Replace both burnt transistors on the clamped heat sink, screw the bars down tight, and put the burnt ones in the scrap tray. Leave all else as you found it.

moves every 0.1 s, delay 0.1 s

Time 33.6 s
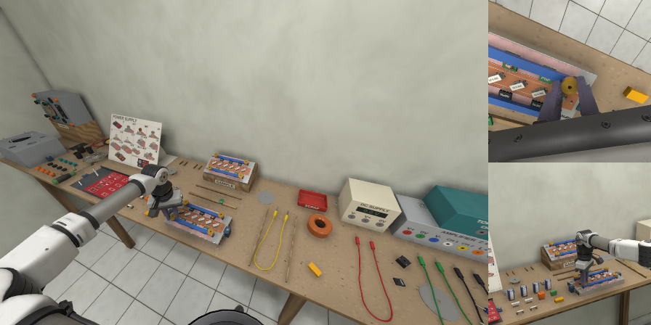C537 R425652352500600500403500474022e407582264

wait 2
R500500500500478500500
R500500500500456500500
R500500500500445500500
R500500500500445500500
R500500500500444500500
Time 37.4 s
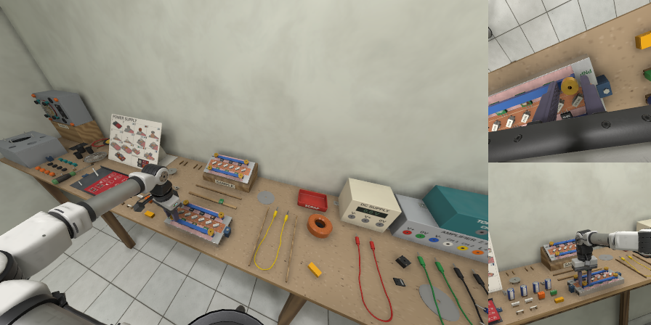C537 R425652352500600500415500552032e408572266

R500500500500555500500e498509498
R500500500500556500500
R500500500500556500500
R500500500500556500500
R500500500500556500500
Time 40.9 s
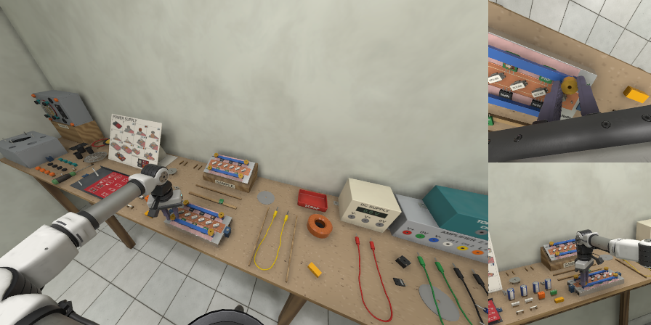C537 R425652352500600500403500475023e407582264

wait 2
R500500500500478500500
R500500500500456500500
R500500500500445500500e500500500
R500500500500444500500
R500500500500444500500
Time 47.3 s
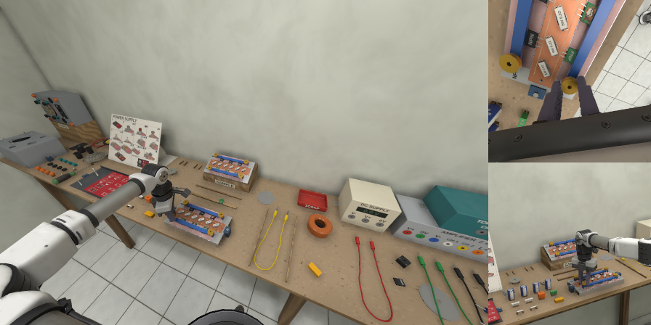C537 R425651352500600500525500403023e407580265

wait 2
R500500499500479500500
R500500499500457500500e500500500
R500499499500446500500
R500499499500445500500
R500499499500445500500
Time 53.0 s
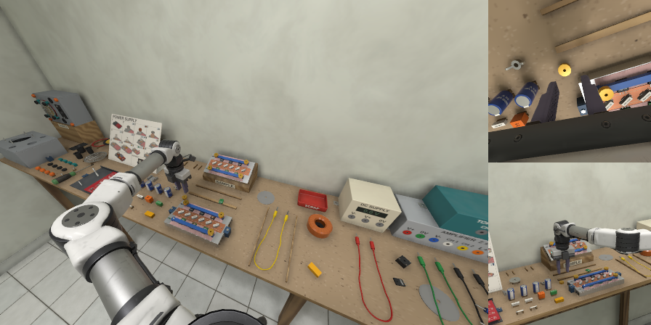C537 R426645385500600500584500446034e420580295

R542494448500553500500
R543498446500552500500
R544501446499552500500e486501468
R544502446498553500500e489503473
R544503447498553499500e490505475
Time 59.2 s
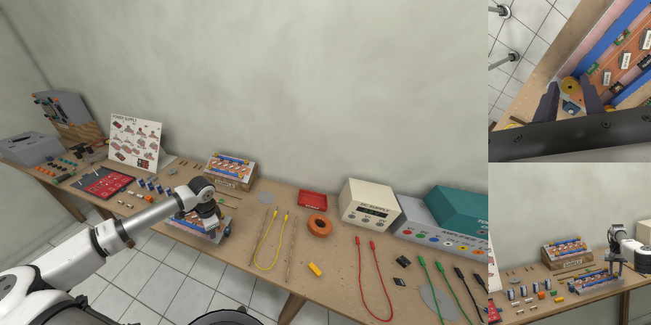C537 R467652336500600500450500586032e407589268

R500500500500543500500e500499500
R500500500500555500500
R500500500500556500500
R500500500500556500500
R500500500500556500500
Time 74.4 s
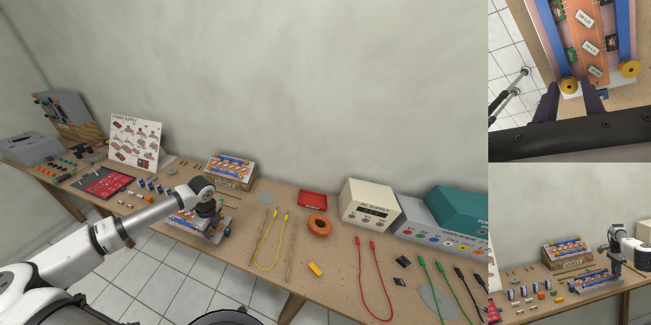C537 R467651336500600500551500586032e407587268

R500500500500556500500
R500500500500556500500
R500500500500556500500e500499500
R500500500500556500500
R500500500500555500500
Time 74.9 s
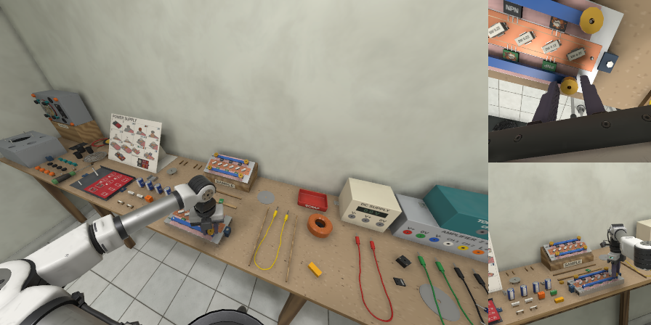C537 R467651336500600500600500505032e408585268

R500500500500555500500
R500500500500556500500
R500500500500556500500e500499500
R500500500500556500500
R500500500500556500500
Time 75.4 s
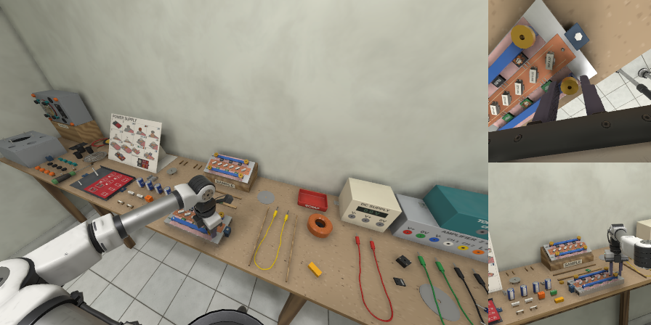C537 R467651336500600500560500420032e408584269

R500500500500556500500
R500500500500556501500
R500500500500556501500e500501501
R500500500500556500500
R500500500499556500500
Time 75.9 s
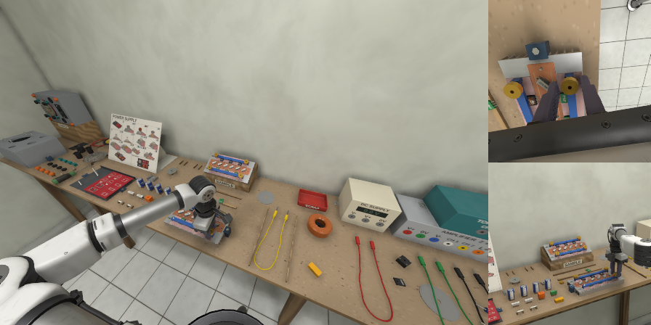C537 R467651336499600500466500406032e408583269

R500500500500556500500
R500500500500555500500
R500500500500555500500
R500500500500556500500e501501501
R500500500500553500500
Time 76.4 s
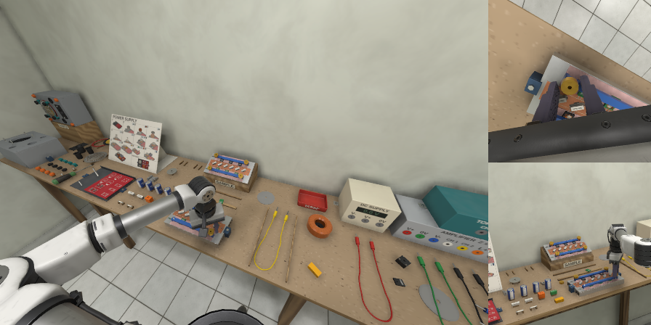C537 R467652336500600500403500475032e408582269

R500500500500534500500
hold
R500500500500502500500
R500500500500500500468
hold
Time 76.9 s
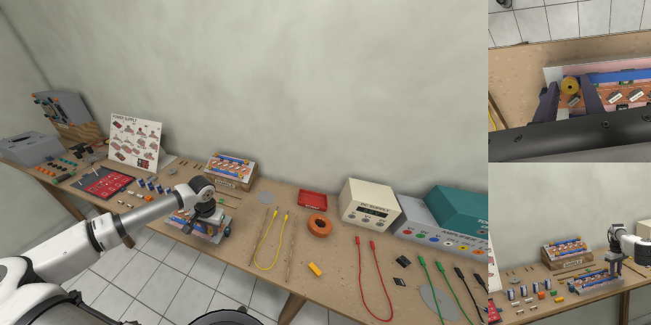C537 R467651336500600500403500525032e408582268

hold
hold
hold
hold
R500500500500478500500
R500500500500457500500
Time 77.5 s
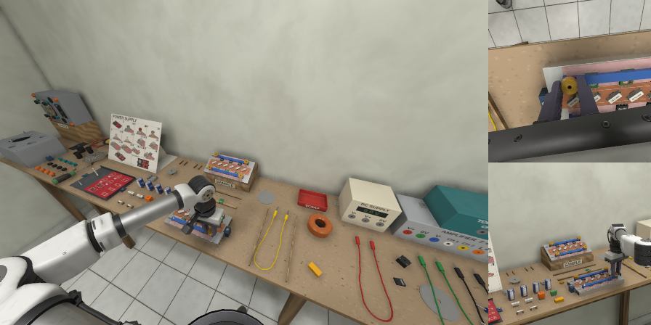C537 R467651336500600500403500525022e408582268

R500500500500445500500e501503502
R500500500500445500500
R500500500500444500500
R500500500500444500500
R500500500500444500500
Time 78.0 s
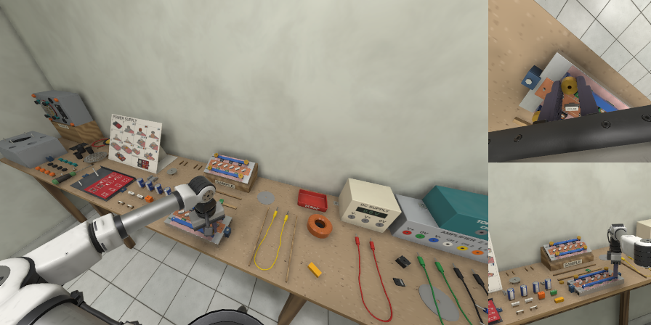C537 R467652336500600500418500442022e408583269

R500500500500444500500e500503500
R500500500500444500500
R500500500500444500500
R501500500500444500500e499503499
R501500500500444500500
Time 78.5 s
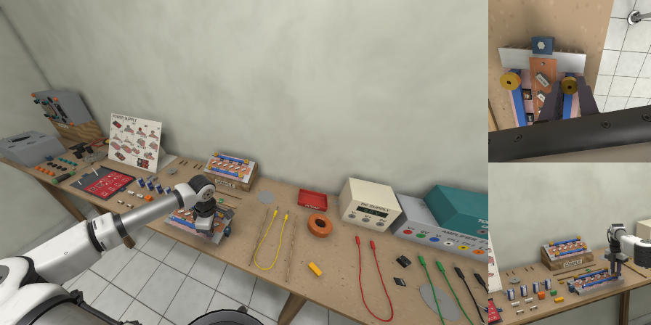C537 R467651336500600500503500400022e408583269

R501500500500444500500
R500500500500445500500
R500500500500445500500e500504500
R500500500500444500500
R501500500500444500500
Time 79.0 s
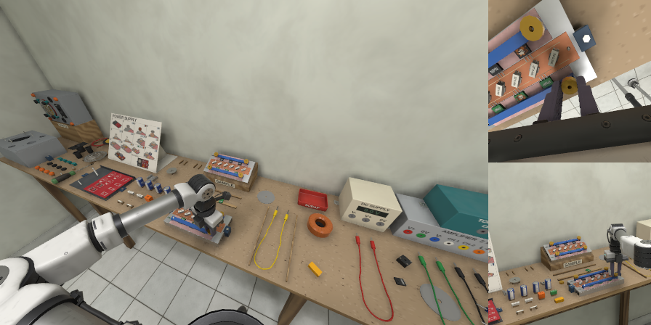C537 R467651336500600499584499446022e408584269

R501500500500444500500
R501500500500444500500e500505500
R500500500500444500500
R500500500500444500500
R500500500500444500500
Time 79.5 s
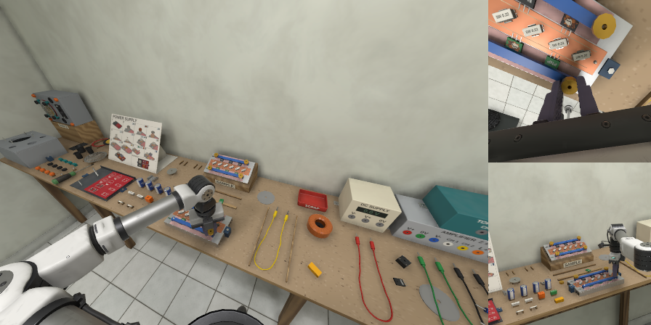C537 R467651336501600500591500541022e408586268

R501500500500444500500
R501500500500444500500e501504501
R500500500500444500500
R500500500500444500500
R500500500500444500500
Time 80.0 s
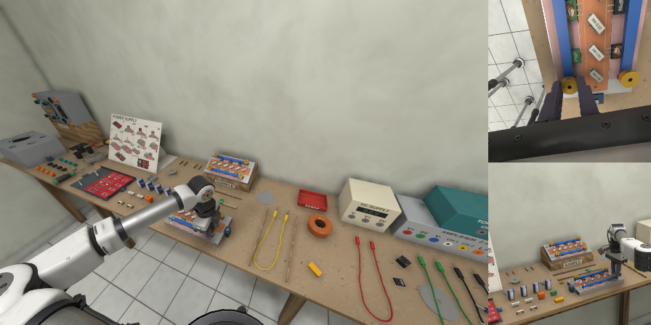C537 R467651336501600500517500599022e407587268

R500500500500448500510e501506501
R500500500500466500500
hold
hold
hold
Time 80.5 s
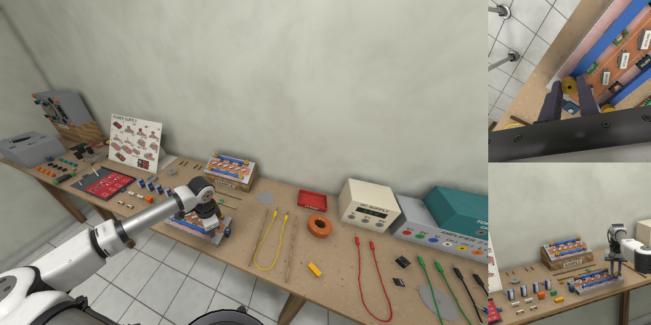C537 R467652336500600500450500586028e407589268

R500500500
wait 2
R500500500500521500500
R500500500500543500500
R500500500500555500500
R500500500500556500500
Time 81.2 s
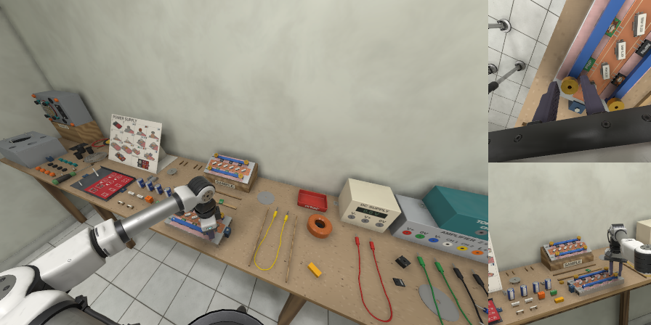C537 R467652336500600500476500597032e407589268

R500500500500556500500
R500500500500556500500
R500500500500556500500e500500501
R500500500500556500500
R500500500500556500500
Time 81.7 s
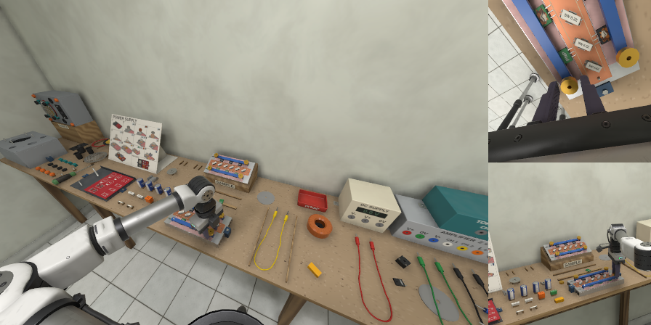C537 R467652336501600500568500574032e407586268

R500500500500556500500
R500500500500555500500
R500500500500555500500
R500500500500556500500e499500499
R500500500500556500500
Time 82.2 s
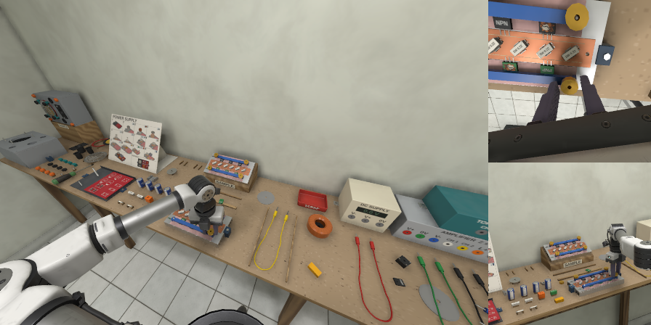C537 R467652336500600499599500485032e408585269

R500500500500556500500
R500500500500556500500
R501500500500556500500e500500500
R500500500500556500500
R500500500500556500500
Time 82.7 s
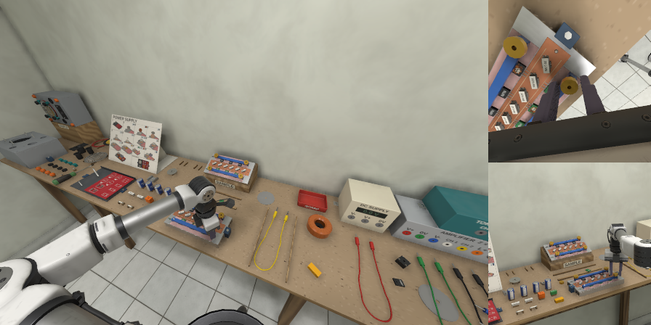C537 R467652336500600500542500409032e408584269

R500499500500556500500
R500500500500556500500
R500500500500556500500
R500500500500555500500
R500500500500552500500
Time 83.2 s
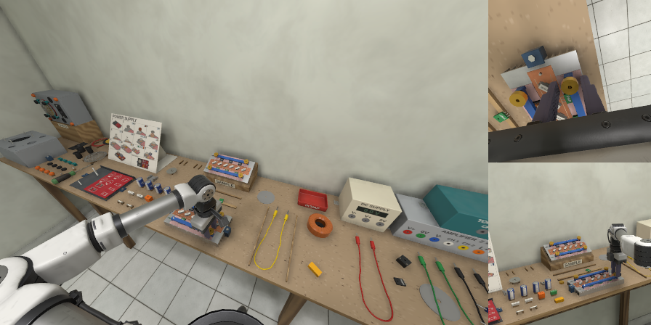C537 R467651336500600500448500415032e408582269

R500500500500534500500
R500500500500514500500
hold
R500500500500500500468
hold
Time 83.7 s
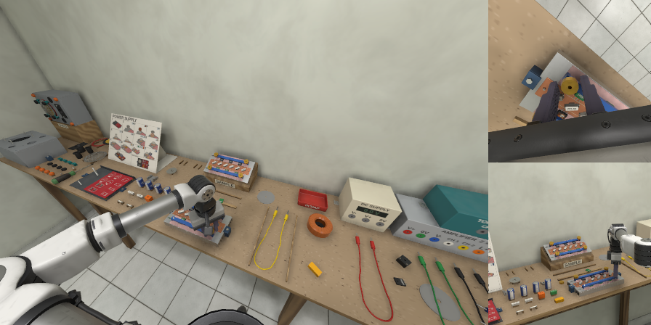C537 R467651336500600500413500450032e408582268

hold
hold
hold
hold
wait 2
R500500500500478500500e501503502
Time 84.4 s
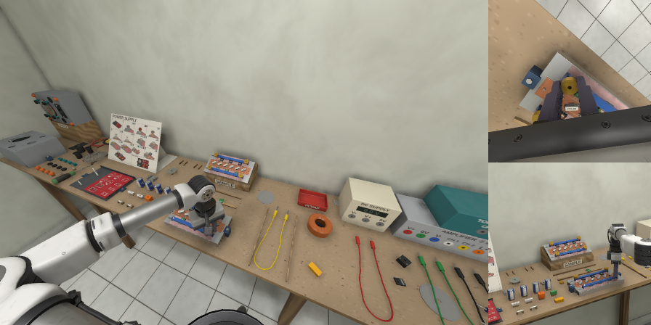C537 R467651336500600500413500450022e408582268

R500500500500456500500
R500500500500445500500
R500500500500444500500
R500500500500444500500
R500499500500444500500e500504500
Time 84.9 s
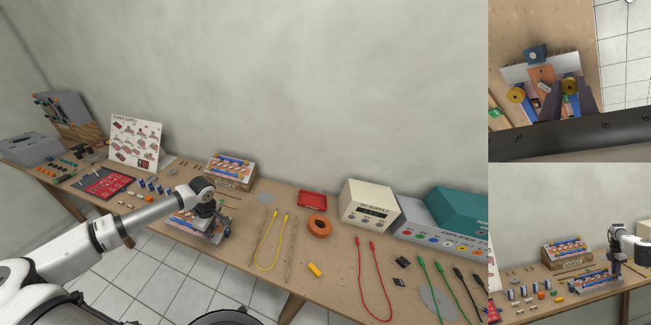C537 R467652336500600500474500403022e408583269

R500499500500444500500
R500499500500444500500
R500499500500444500500
R500499500500444500500
R500499500500444500500e500504500
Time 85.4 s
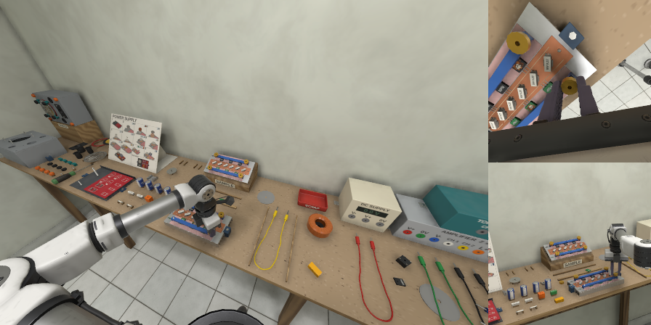C537 R467651336500600500566500425022e408583269

R500499499500444500500
R500498499500444500500
R500498499500444500500
R501498499500444500500
R501498500500444500500e499503499
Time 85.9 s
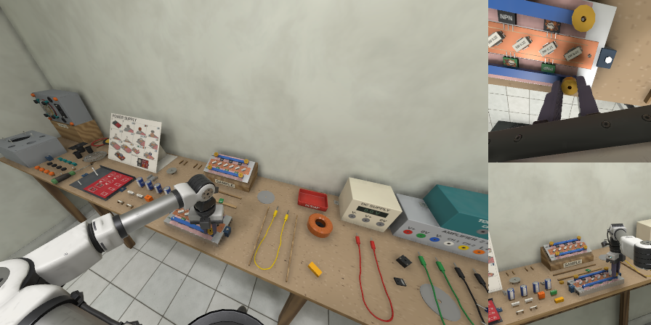C537 R467650336500600499599500513022e408584268

R501498500501445500500
R501498500501444500500
R501498500500444500500
R501498500500444500500
R501497500501444500500e499505499
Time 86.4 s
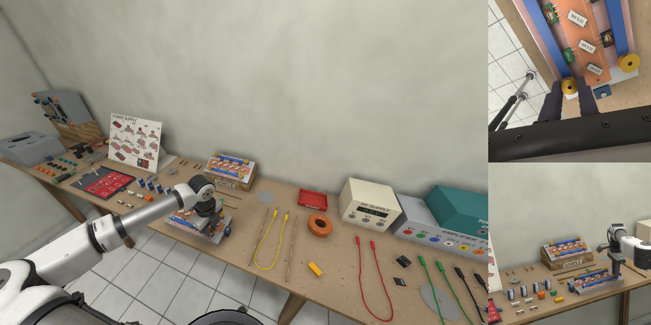C537 R467651336500600500544500590022e408585268

R501497500501444500500
R501497500501444500500
R501497500501448500500
R500498500500466500500
R500500500
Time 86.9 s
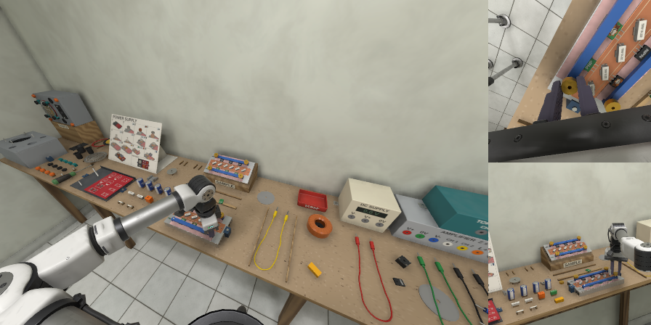C537 R467651336500600501454499589022e407587268

hold
hold
R504488504500503500500
R510477509500506500500
R522477522500510500500
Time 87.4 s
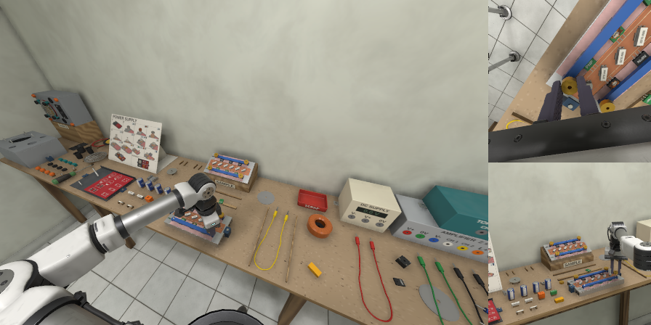C537 R468648337500600500452500588022e408586269

R534485534500512500500
R542494541500514500500
R542501541501515500500
R538512538501515500500e528509546
R532523533501515499500e526517538
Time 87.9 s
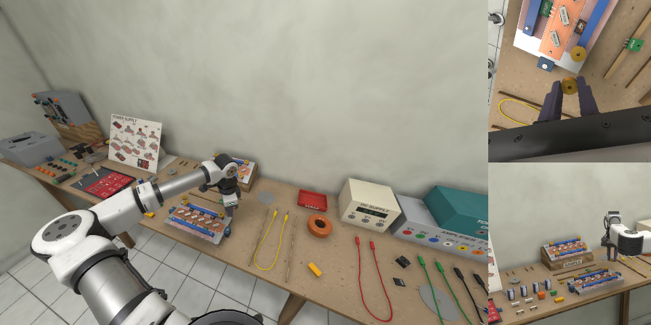C537 R486643354500600500473500596022e418582292

R520538520500514499500
R508546507500512500500
R500539500501508500500
R499523500
R499509500
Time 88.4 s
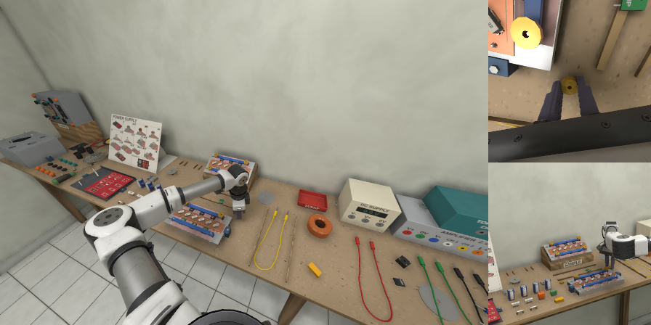C537 R493661361500600500492500600022e425592302

hold
hold
R500500499
R500500499500500500512
hold
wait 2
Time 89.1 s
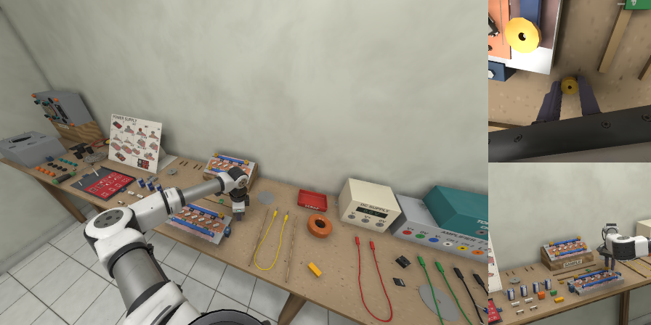C537 R493662361500600501493499600032e425593302

hold
hold
R500485500500500500492
R500469500
R496456499500503500500
R491456497499506500500
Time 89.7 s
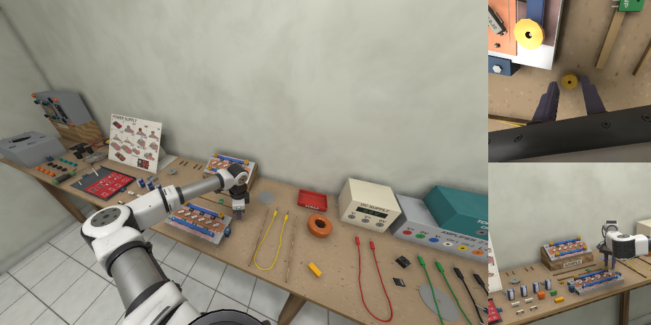C537 R493656361500600501493499600026e425590302

R477465492499510500500
R463478486500511500500
R454490483500512500500e475497461
R452496483500512500500e476502459
R452499482500512500500e480502460
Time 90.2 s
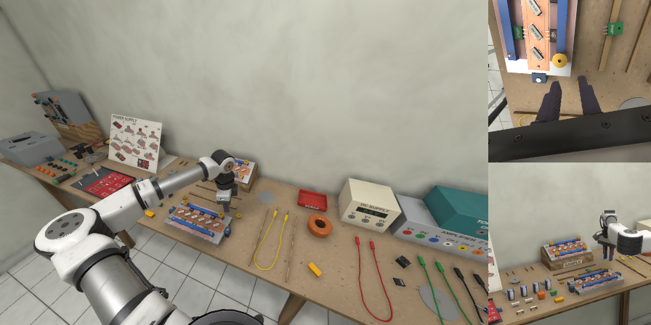C537 R479641356501600501508499600026e417582291

R451500482500511501500e481501458
R452503482499511501500e484504460
R453504484499511500500
R460512486500511500500
R468517488500509500500
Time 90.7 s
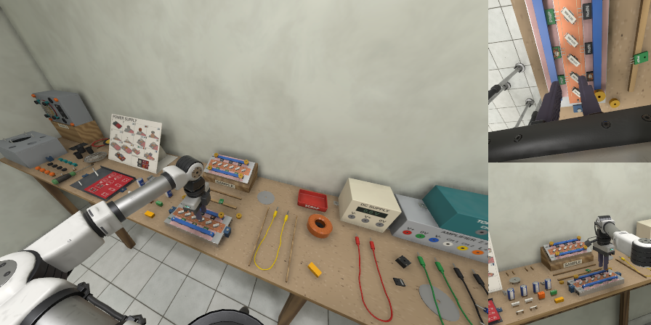C537 R455642347501600500529500596026e408584270

R482513493500506501500
R493505498
hold
hold
R500511500
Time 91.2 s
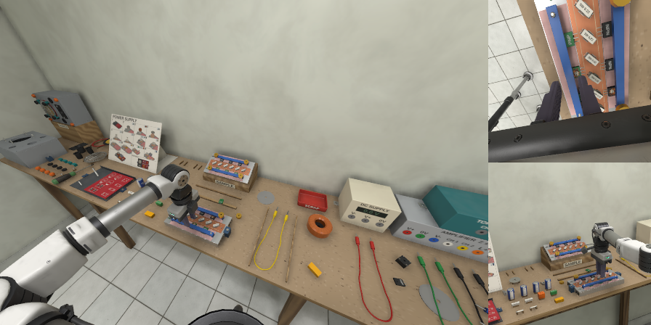C537 R446646344500600500537500593026e406586263

R500521500
R500522500
R500515500
R500507500
R501503500
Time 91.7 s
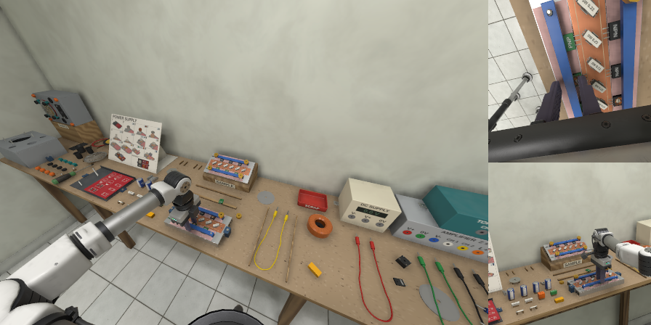C537 R446654344500600500537500593026e406590263

hold
R500500500500500500474
hold
hold
hold
